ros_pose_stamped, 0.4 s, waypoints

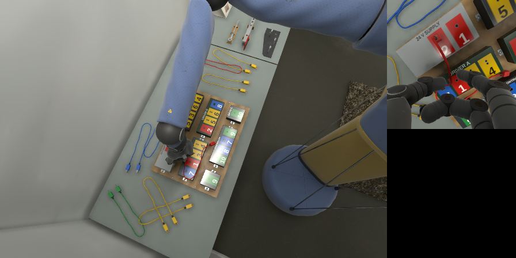R 675 -518 967, 0 0 -100, -99 10 0, 0, tips 0 -21 167, 15 18 178, -15 -26 118. Base. Camera 723 -280 2005, -15 -29 -95, -80 59 -5
pose: {position: {x: 0.6749, y: -0.5180, z: 0.9671}, orientation: {x: -0.669, y: 0.743, z: -0.001, w: 0.002}}
gripper: {position: 0.0000}
thumb: {thumb_x: 0.0000, thumb_y: -0.0211, thumb_z: 0.1672}
index: {index_x: 0.0152, index_y: 0.0184, index_z: 0.1781}
middle: {middle_x: -0.0152, middle_y: -0.0257, middle_z: 0.1185}
base: {forward: 0.0000, left: 0.0000, turn_left: 0.000}

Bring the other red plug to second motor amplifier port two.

pose: {position: {x: 0.6753, y: -0.5239, z: 0.9452}, orientation: {x: -0.669, y: 0.744, z: -0.004, w: 0.002}}
thumb: {thumb_x: 0.0000, thumb_y: -0.0208, thumb_z: 0.1671}
index: {index_x: 0.0152, index_y: 0.0183, index_z: 0.1776}
middle: {middle_x: -0.0152, middle_y: -0.0250, middle_z: 0.1182}
base: {forward: -0.0001, left: 0.0000, turn_left: -0.001}
